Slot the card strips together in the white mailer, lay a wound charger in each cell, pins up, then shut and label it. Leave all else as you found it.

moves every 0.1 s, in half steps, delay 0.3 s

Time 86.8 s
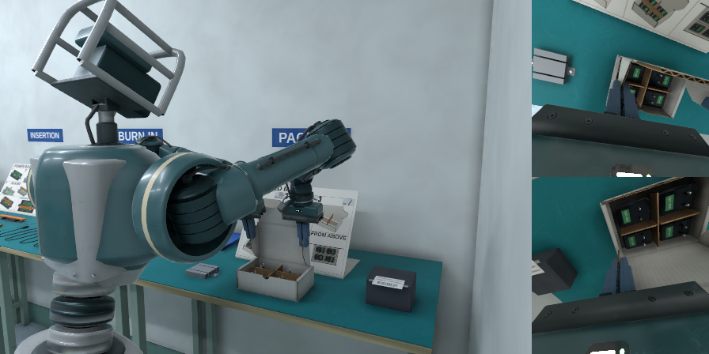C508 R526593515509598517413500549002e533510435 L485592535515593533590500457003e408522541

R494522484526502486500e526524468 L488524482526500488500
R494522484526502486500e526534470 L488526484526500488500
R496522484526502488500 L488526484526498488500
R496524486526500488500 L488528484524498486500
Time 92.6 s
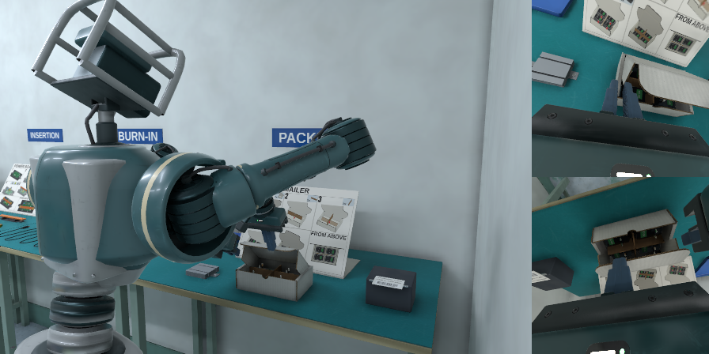C508 R502589501519591538411500545000e538512427 L473597523537557573590498456009e417527537

L542464554464504520500e448458508
L546474546460504522500e472476502
L552496530458502522500
L558518512454502522500
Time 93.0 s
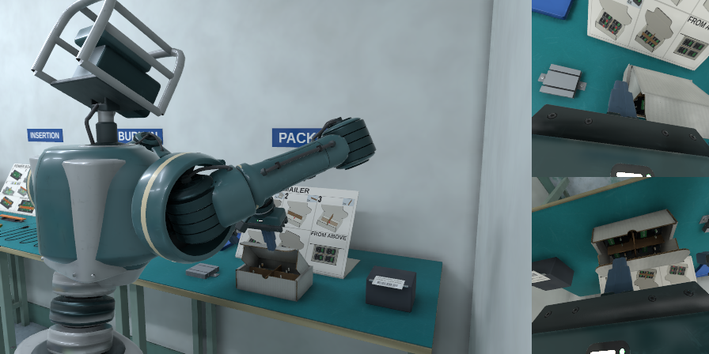C508 R502589500519591538411500545000e538512427 L475591535530574560589500455000e404518541

L560530500452502522500
L560532500450500524500
L558532498452500524500
L554530496454500522500
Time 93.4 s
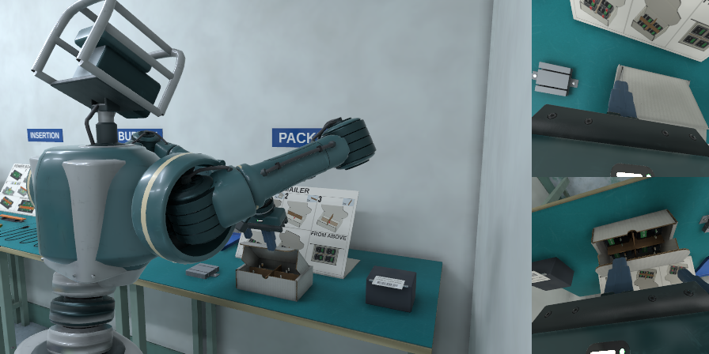C508 R502589500519591538411500545000e538512427 L487593538516593533589501454000e409521540

L536528490468502514500
L518522488484500506500
L506514492
L502504498500500500500
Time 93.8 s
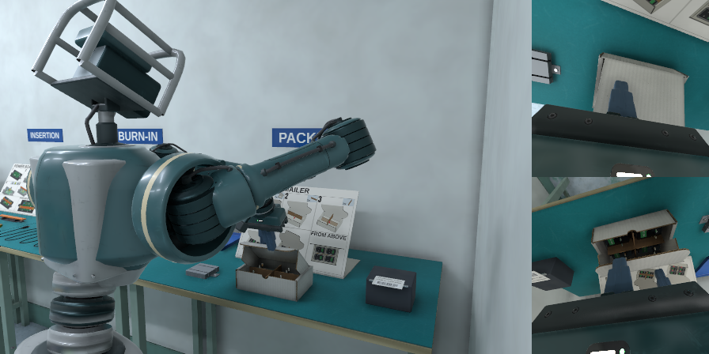C508 R502589500519591538411500545000e538512427 L497599537501600502589500454000e423531534

hold
hold
hold
hold
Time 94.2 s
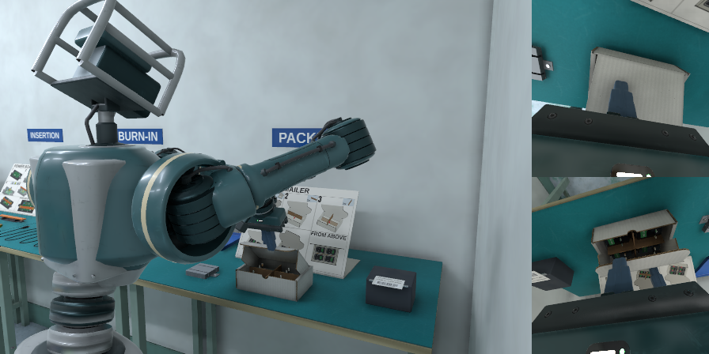C508 R502589500519591538411500545000e538512427 L498600535500600500589500454000e424532534

L500502504
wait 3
L500510496
L498516494
R502508502506500496500 L498514494
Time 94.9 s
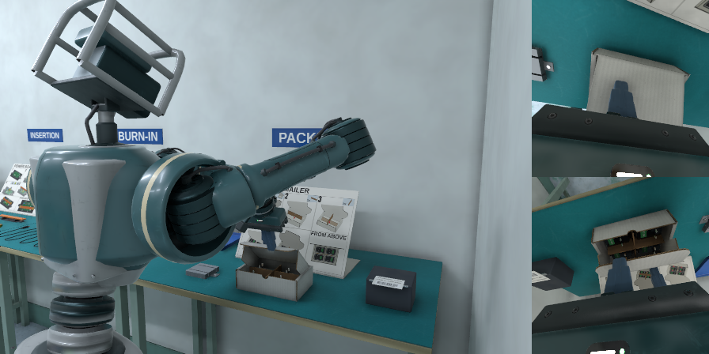C508 R502589500519591538411500545000e538512427 L498601536500600500589500454000e424532534

R502512502514500492500 L498506498
R502514504520500490500
R504516506522500490500
R504518506524500488500e504520506
